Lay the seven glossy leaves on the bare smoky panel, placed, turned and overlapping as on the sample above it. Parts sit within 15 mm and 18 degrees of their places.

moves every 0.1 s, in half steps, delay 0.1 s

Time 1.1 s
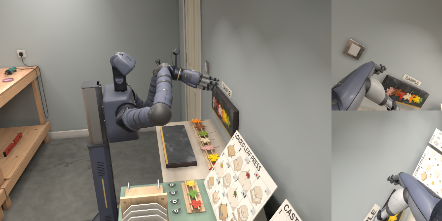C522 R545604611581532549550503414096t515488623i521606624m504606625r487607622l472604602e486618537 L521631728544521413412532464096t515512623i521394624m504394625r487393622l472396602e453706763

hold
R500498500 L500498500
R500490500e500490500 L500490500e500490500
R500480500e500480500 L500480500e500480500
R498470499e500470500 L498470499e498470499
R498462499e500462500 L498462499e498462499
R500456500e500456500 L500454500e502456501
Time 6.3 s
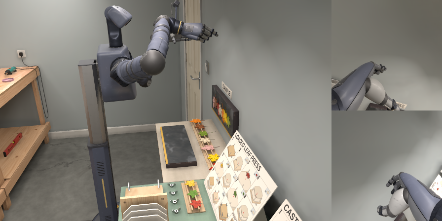C522 R546555608569553549566482427039t515510625i515583626m506544574r490540567l479539559e479567530 L521571728544521413412532464096t515512623i521394624m504394625r487393622l472396602e453646763

R510590480445462506500t500499500i500500499m501500500l500500501
R509598478446462504500t500501500i500498500l501500500
R509606478447460502500i500501500m500500501l500500501
R509608478448458500500
R507610479447456498500
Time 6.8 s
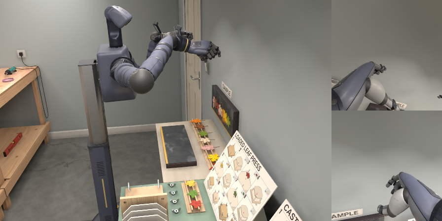C522 R548580603552576539585459466037t515511625i515581625m507544574r490540566l479539560e470580523 L521571728544521413412532464096t515512623i521394624m504394625r487393622l472396602e453646763

R507614479448456496500
R509616478449456494500
R509616478449456490500e465544493 Le500502500
R507618479450454488500e467544494
R507624479449450485500e472536497
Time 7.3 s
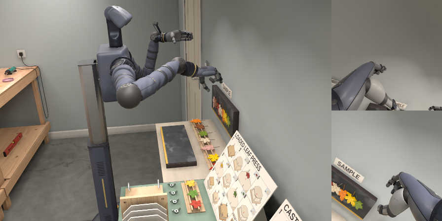C522 R550611596544588518585453523037t515511625i515582625m506544575r490540566l479539560e458592519 L521571728544521413412532464096t515512623i521394624m504394625r487393622l472396602e454646763

R505628478452452484500e479526498
R505624478455454482500e487516498
R505624478456452480500e502506501
R505624478457452478500e519492503
R505592482469464482500
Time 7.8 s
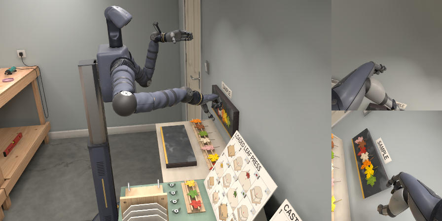C522 R552648589556583500550466580037t515511625i515582625m506544575r490540566l479539560e456598519 L521571728544521413412532464096t515512623i521394624m504394625r487393622l472396602e454646763

R501550489485482490500
R498526495493490496500
R499518497495492497500
R499518497495494497500
R502518496494494495500
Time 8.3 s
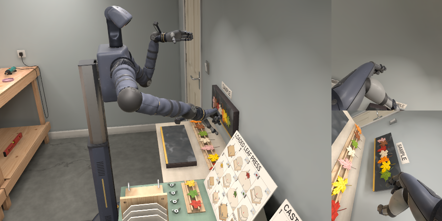C522 R553660586563578499534474590037t515511625i515582625m506544575r490540566l479539560e460594520 L521571728544521413412532464096t515512623i521394624m504394625r487393622l472396602e454646763

R502520496494494495500
R500518496496492495500
R498520495495492497500
R500520496493492496500
R501520498495492497500
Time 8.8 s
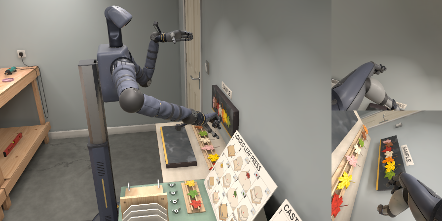C522 R553665585566575499526478594037t515511625i515582625m506544575r490540566l479539560e461596520 L521571728544521413412532464096t515512623i521394624m504394625r487393622l472396602e454646763

R500520496495492497500
R500520496495492497500
R502540492488484492500
R504578484480472483500
R503600481477464479500 L500500500
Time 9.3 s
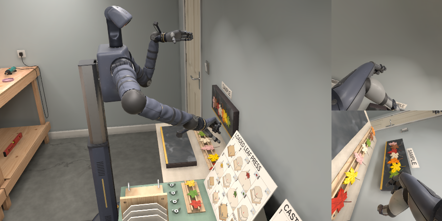C522 R554672584570571500517483597037t515511625i515582625m506544575r490540566l479539560e463598521 L521571728544521413412532464096t515512623i521394624m504394625r487393622l472396602e454646763

R501598480478468482500
R502578483485474486500
R499560488491482491500
R500542491496490495500
R501526494498494499500
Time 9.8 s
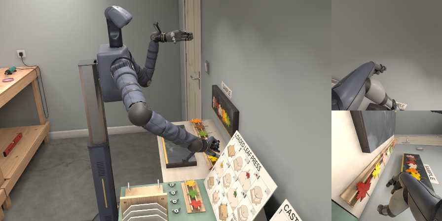C522 R555694580579560510489498599037t515511625i515582625m506544575r490540566l479539560e467613525 L521571728544521413412532464096t515512623i521394624m504394625r487393622l472396602e454646763

R500514496
hold
hold
hold
R499514502498504513500
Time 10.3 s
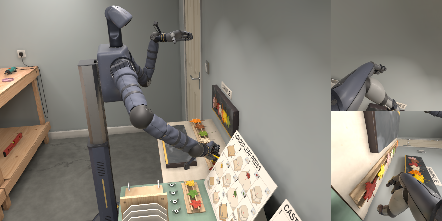C522 R555698579579560512486499599037t515511625i515582625m506544575r490540566l479539560e468615526 L521571728544521413412532464096t515512623i521394624m504394625r487393622l472396602e453646763

R498528504497506523500
R501532503498504526500
R503530499497502523500
R503524499497500514500
R498516499
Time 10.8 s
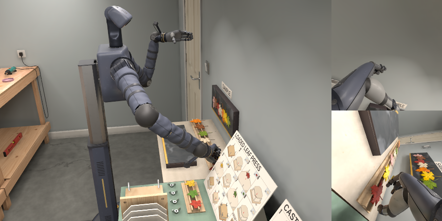C522 R555706579567574508489499599037t515511625i515582625m506544575r490540566l479539560e475615528 L521571728544521413412532464096t515512623i521394624m504394625r487393622l472396602e454646763

R496508500
R495504502
R496500500
R493500501
R489500499502502501500
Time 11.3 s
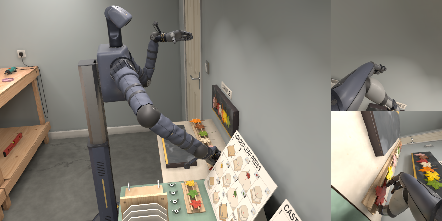C522 R554708579566575508489499599037t515511625i515582625m506544575r490540566l479539560e474616529 L521571728544521413412532464096t515512623i521394624m504394625r487393622l472396602e454646763

R485500499
R483500498500502500500
R486500497
R487500498
R489500499500502500500
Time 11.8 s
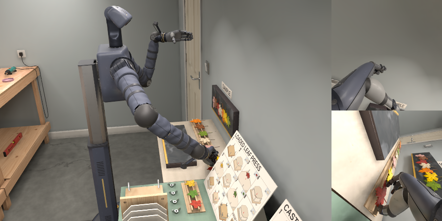C522 R550708579566575507490499600037t515511625i515582625m506544575r490540566l479539560e472615527 L521571728544521413412532464096t515512623i521394624m504394625r487393622l472396602e454646763

R496502500
R504502502
R506502501
R504504500
R502506501
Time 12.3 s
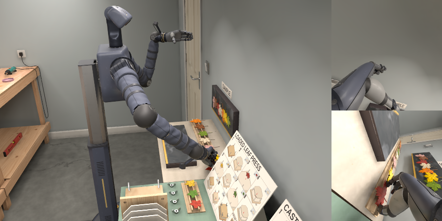C522 R550708579566575507491499600037t515511625i515582625m506544575r490540566l479539560e472615527 L521571728544521413412532464096t515512623i521394624m504394625r487393622l472396602e454646763

R500508500
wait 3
Rt500505500
hold
Rt500500499
Rt500501500i500496500m500500498r500500499l500500499
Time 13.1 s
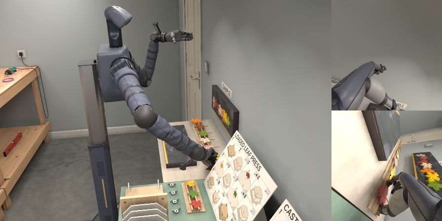C522 R550709579566575507491499600036t515512624i515583625m506544575r490540566l479539560e472616528 L521571728544521413412532464096t515512623i521394624m504394625r487393622l472396602e454646763

Rm500500497r500500498l500500498
hold
Rt500503500m500500498r500501498l501501498
hold
R500496500t501503500m500500499
R500488500l500500499
R500478500
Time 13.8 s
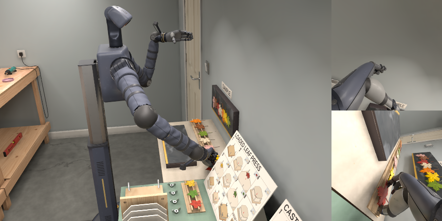C522 R550709579566575507491499600036t515512625i515581625m506544571r490541563l479540557e472615527 L521571728544521413412532464096t515512623i521394624m504394625r487393622l472396602e454646763

R500472500
R499466502
R500462500
R500470500
hold
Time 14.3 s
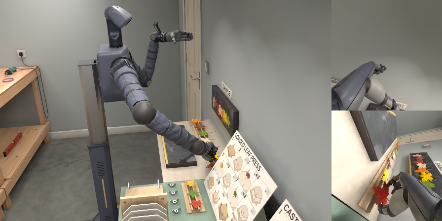C522 R550700579566575506491499600035t515513625i515581625m506544571r490541563l479540557e470609525 L521571728544521413412532464096t515512623i521394624m504394625r487393622l472396602e454646763

R498498499t499503500i500497500m500500499
hold
R500500500
R494500512
R480498535499500502500
